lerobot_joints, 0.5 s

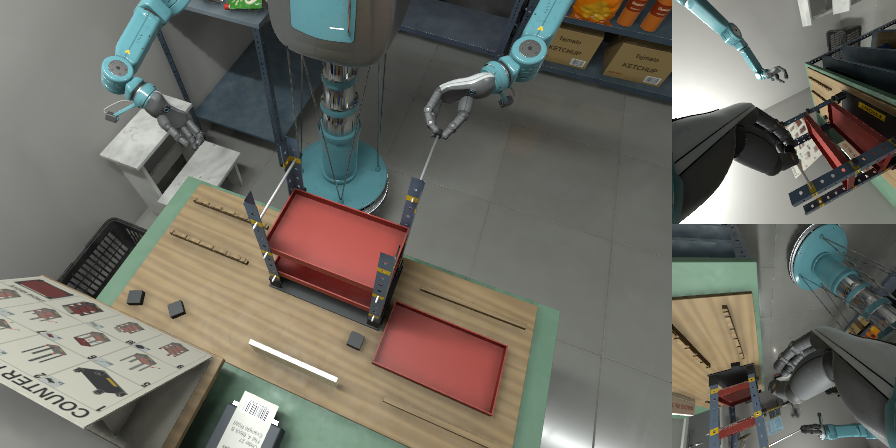R joints 64 26 -57 41 -64 77 -37, 604 -145 1024, 49 86 -15, -64 24 -73, 16, tips 15 31 124, 24 62 125, 7 62 125. L joints 68 99 -83 107 -2 31 4, 465 422 1161, 94 -3 -34, 3 100 -2, 7, tips 16 -36 124, 24 -58 126, 6 -56 125. Torso joints 416. Base. Camera 1089 460 1785, -46 -21 -86, -39 92 -1
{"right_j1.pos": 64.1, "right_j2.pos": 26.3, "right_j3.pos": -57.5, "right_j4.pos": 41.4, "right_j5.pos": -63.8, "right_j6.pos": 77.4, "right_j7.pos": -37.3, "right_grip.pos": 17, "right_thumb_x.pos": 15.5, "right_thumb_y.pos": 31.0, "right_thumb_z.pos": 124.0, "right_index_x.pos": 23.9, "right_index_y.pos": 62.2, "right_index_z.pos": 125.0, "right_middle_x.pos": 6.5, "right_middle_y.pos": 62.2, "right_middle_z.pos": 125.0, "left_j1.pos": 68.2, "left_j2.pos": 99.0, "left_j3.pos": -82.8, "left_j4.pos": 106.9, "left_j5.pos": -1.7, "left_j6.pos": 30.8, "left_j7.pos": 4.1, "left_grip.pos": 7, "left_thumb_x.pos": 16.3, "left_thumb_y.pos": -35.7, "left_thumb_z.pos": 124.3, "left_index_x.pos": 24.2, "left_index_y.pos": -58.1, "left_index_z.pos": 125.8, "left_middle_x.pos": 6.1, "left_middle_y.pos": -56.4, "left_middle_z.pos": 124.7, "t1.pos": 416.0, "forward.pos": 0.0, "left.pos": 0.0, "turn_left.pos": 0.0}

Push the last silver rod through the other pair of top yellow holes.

{"right_j1.pos": 64.1, "right_j2.pos": 26.2, "right_j3.pos": -57.5, "right_j4.pos": 41.3, "right_j5.pos": -63.8, "right_j6.pos": 77.4, "right_j7.pos": -37.3, "right_grip.pos": 17, "right_thumb_x.pos": 15.6, "right_thumb_y.pos": 31.1, "right_thumb_z.pos": 124.0, "right_index_x.pos": 23.9, "right_index_y.pos": 61.4, "right_index_z.pos": 125.0, "right_middle_x.pos": 6.7, "right_middle_y.pos": 62.4, "right_middle_z.pos": 124.9, "left_j1.pos": 67.8, "left_j2.pos": 95.9, "left_j3.pos": -81.1, "left_j4.pos": 104.0, "left_j5.pos": -3.8, "left_j6.pos": 30.7, "left_j7.pos": 6.4, "left_grip.pos": 0, "left_thumb_x.pos": 18.5, "left_thumb_y.pos": -52.7, "left_thumb_z.pos": 118.2, "left_index_x.pos": 21.8, "left_index_y.pos": -47.2, "left_index_z.pos": 121.9, "left_middle_x.pos": 5.4, "left_middle_y.pos": -49.6, "left_middle_z.pos": 121.1, "t1.pos": 416.0, "forward.pos": 0.1, "left.pos": 0.1, "turn_left.pos": 0.0}
